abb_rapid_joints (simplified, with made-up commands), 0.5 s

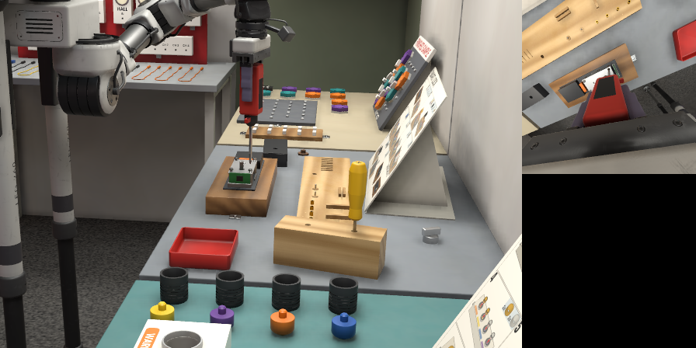R joints -83 107 62 125 -120 -102 -35, 565 93 1109, 0 1 -100, -24 -97 -1, 42. Torso joints 641. Base. Camera 720 -1506 1405, -8 96 -28, 100 9 2
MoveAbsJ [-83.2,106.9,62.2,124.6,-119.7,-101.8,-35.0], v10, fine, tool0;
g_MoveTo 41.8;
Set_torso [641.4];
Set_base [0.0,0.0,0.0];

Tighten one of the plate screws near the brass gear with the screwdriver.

MoveAbsJ [-83.4,106.3,63.2,125.4,-118.8,-101.2,-35.1], v20, fine, tool0;
g_MoveTo 31.8;
Set_base [-0.1,0.1,0.0];
